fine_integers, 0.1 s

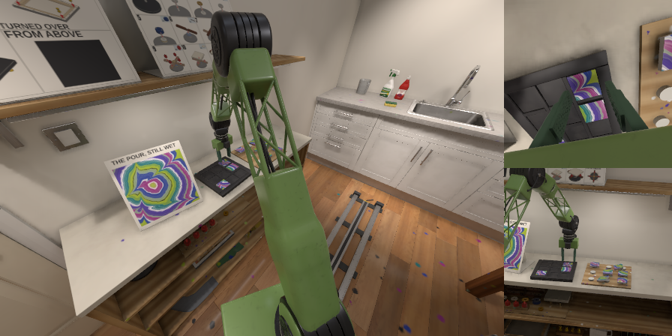R 845 91 897, 0 -1 -100, 52 -85 1, 58. Base. Camera 22 170 1482, 74 -22 -63, -29 -96 0
84512,9067,89730,30159,8474,26,5793,0,0,0

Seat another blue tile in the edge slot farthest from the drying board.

86700,6031,91729,30523,5626,210,7192,16,-21,1
